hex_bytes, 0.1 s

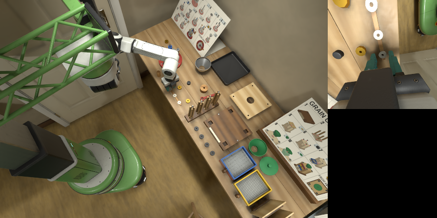R -8 1174 607, 0 100 0, -87 0 -49, 34. Base. Camera 1203, -4 93 37, 100 4 0

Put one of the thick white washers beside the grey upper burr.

80880882C800800800A2D800800800
